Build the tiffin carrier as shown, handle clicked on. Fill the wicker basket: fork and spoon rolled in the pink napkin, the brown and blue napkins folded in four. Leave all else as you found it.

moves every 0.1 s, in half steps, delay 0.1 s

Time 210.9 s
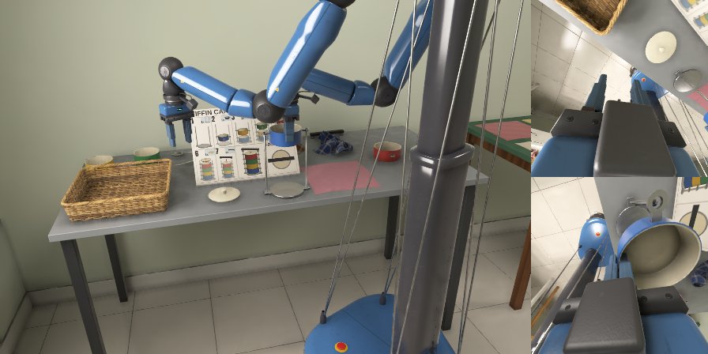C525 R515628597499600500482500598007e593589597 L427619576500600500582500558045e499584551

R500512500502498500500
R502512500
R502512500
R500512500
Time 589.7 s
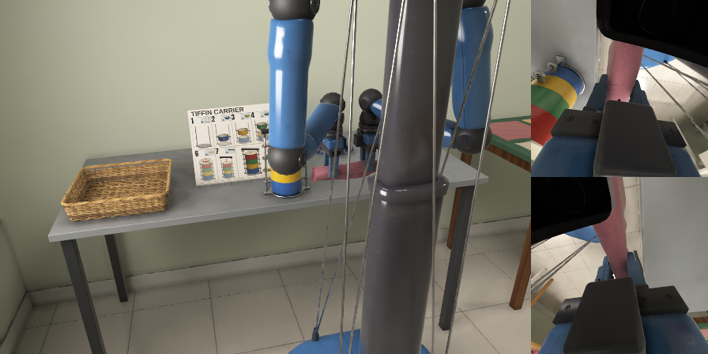C525 R578650581500600500481500598028e635604526 L547650574500600500520500402042e509605506

B500507500
B500507500
B500506500
B500506500
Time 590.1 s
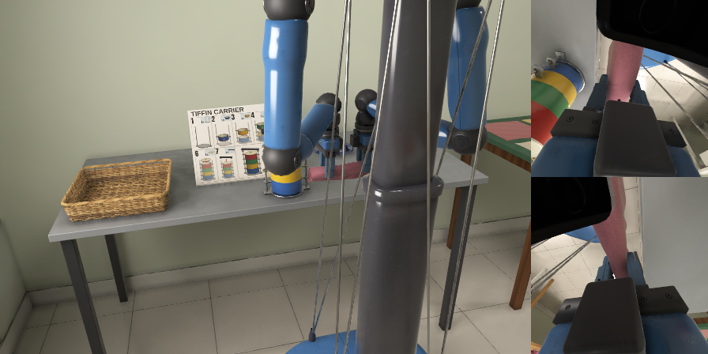C525 R575650580500600500481500598028e632604525 L544650574500600500520500402042e506605505

B500505500
B500505500
B500504500
B500503500
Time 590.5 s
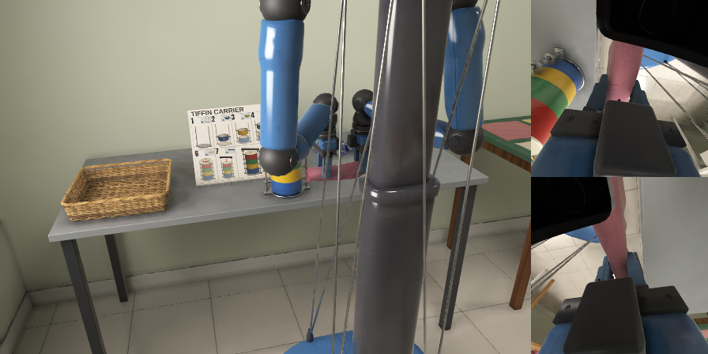C525 R573650580500600500481500598028e630604525 L542650573500600500520500402042e503605505

B500503500
hold
hold
B500501500
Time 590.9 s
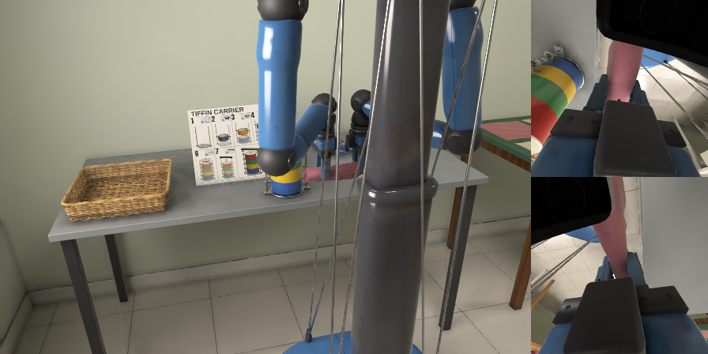C525 R572650580500600500481500598028e628604524 L541650573500600500520500402042e502605504

hold
hold
B500501500
B500502500
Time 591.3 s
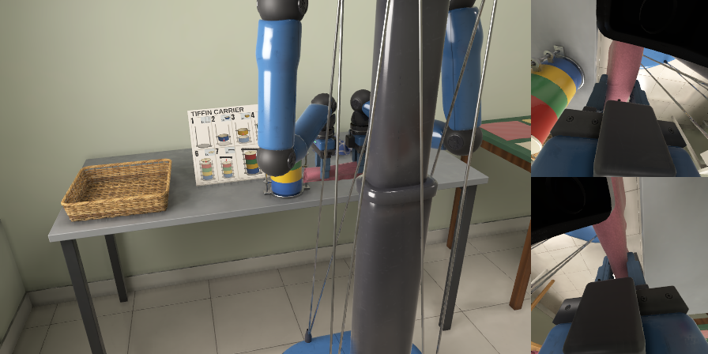C525 R572650580500600500481500598028e628604524 L541650573500600500520500402042e502605504

B500503500
B500503500
B500504500
B500505500
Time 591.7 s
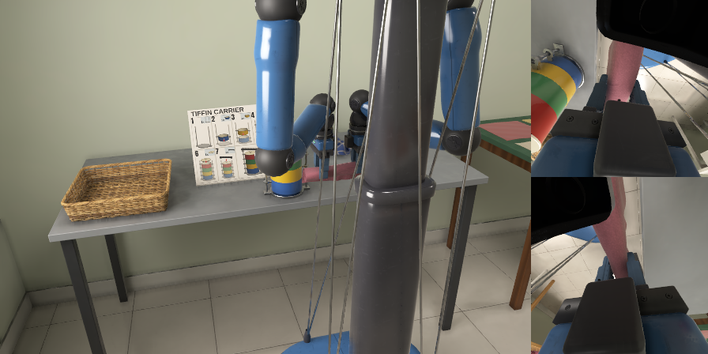C525 R571650579500600500481500598028e627604524 L540650573500600500520500402042e501605504

B500505500
B500506500
B500507500
B500507500
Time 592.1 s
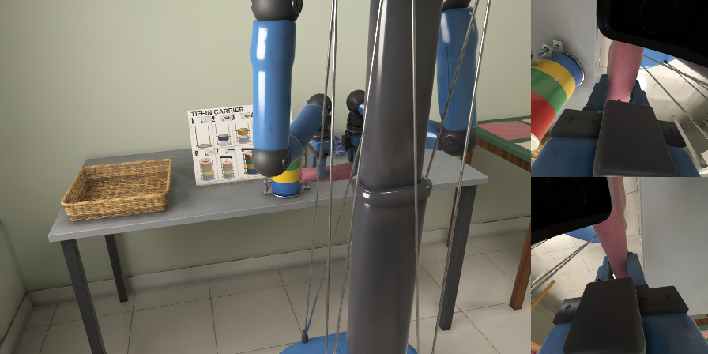C525 R568650579500600500481500598028e625604524 L537650572500600500520500402042e499605504

B500507500
B500508500
B500509500
B500509500
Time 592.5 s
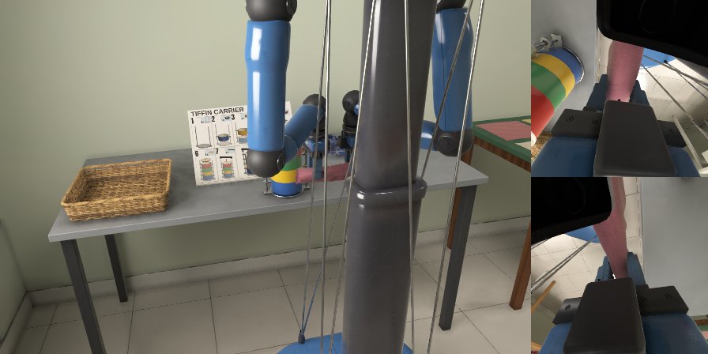C525 R565650578500600500481500598028e622604523 L534650571500600500520500402042e495605503

B500509500
B500509500
B500510500
B500510500
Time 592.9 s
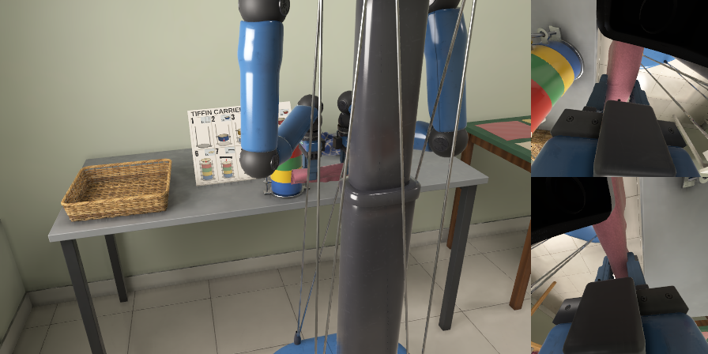C525 R561650577500600500481500598028e618604522 L530650571500600500520500402042e492605502

B500510500
B500510500
B500511500
B500511500
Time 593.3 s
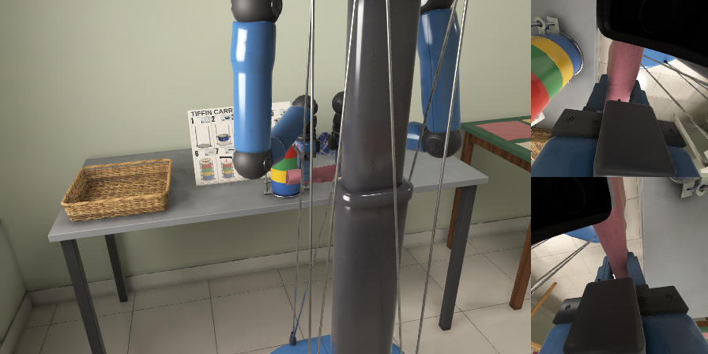C525 R557650577500600500481500598028e613604521 L525650570500600500520500402042e487605501

B500511500
B500511500
B500511500
B500511500
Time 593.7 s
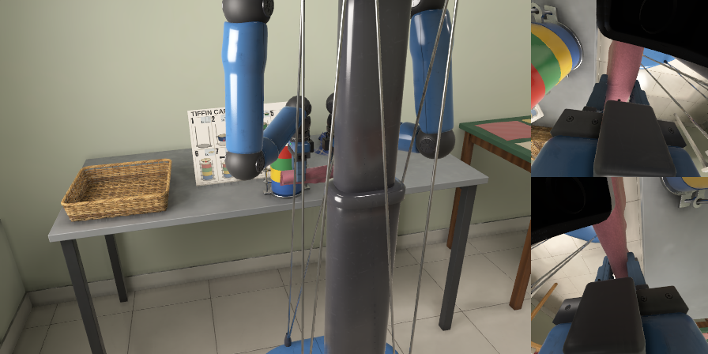C525 R552650576500600500481500598028e609604520 L521650569500600500520500402042e482605500

B500511500
B500510500
B500510500
B500510500
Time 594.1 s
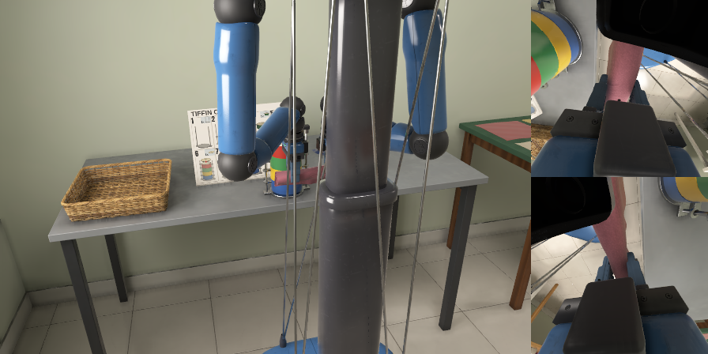C525 R548650575500600500481500598028e604604519 L516650568500600500520500402042e478605499

B500510500
B500509500
B500509500
B500509500
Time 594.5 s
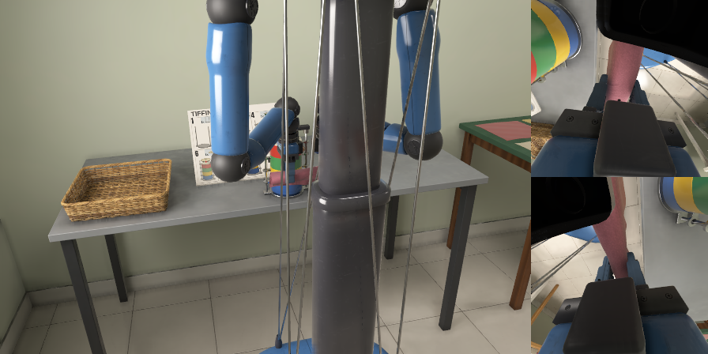C525 R543650574500600500481500598028e600604518 L512650567500600500520500402042e474605498

B500509500
B500508500
B500507500
B500506500
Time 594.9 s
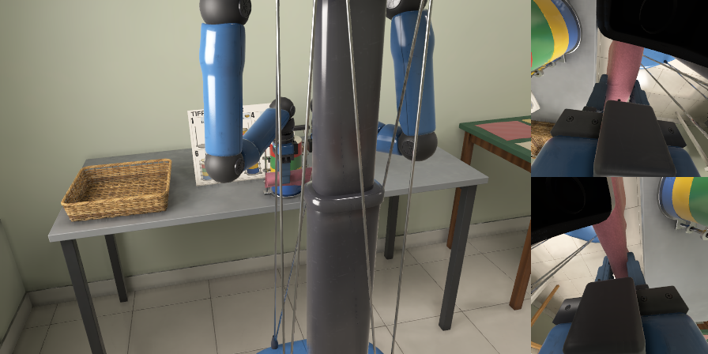C525 R539650573500600500481500598028e596604518 L508650566500600500520500402042e470605498

B500506500
B500506500
B500505500
B500504500
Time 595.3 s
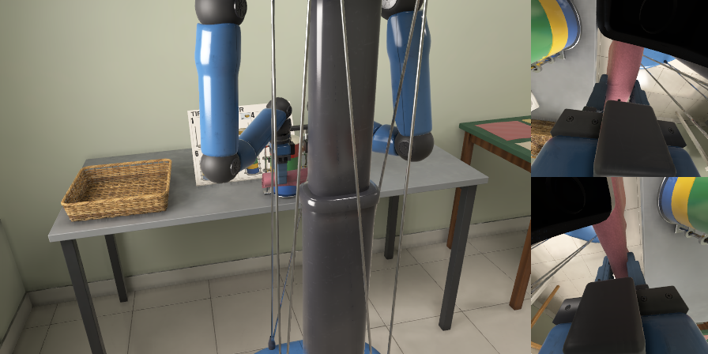C525 R537650572500600500481500598028e593604517 L506650566500600500520500402042e467605497

B500504500
B500503500
B500502500
B500502500
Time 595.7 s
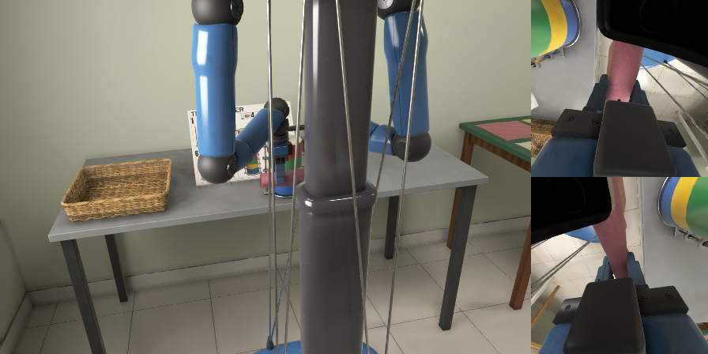C525 R536650572500600500481500598028e592604517 L504650565500600500520500402042e466605497

hold
hold
hold
B500501500
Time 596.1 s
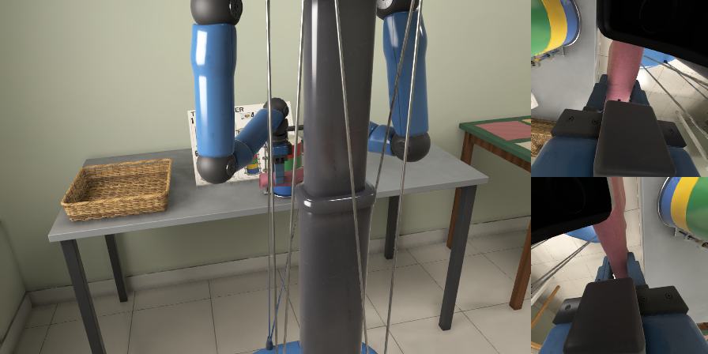C525 R535650572500600500481500598028e591604517 L504650565500600500520500402042e465605497

B500502500
B500503500
B500503500
B500504500
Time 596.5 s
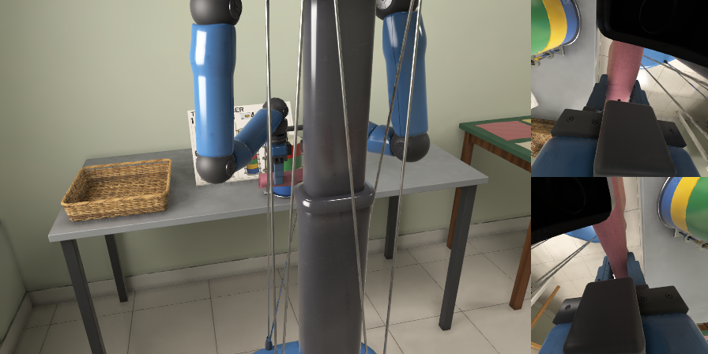C525 R534650572500600500481500598028e591604517 L503650565500600500520500402042e464605496

B500504500
B500505500
B500505500
B500506500
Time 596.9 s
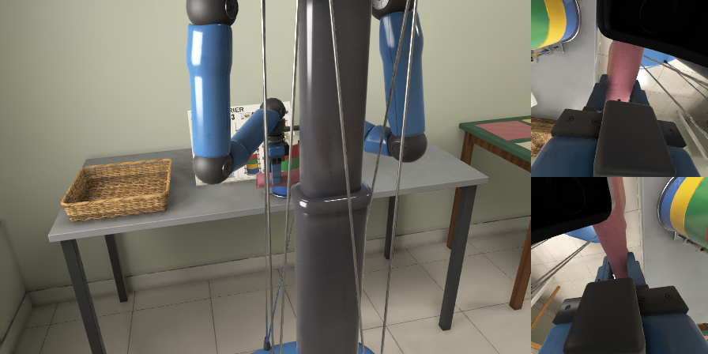C525 R532650572500600500481500598028e589604516 L501650565500600500520500402042e463605496

B500507500
B500508500
B500508500
B500508500
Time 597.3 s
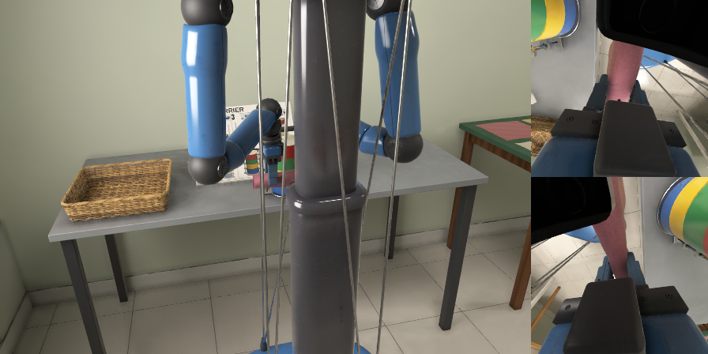C525 R529650571500600500481500598028e586604516 L498650564500600500520500402042e460605495

B500508500
B500509500
B500510500
B500510500
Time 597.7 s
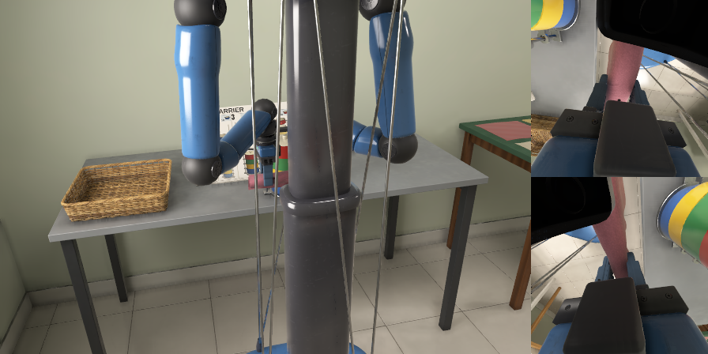C525 R526650570500600500481500598028e582604515 L494650563500600500520500402042e456605495

B500510500
B500510500
B500510500
B500510500
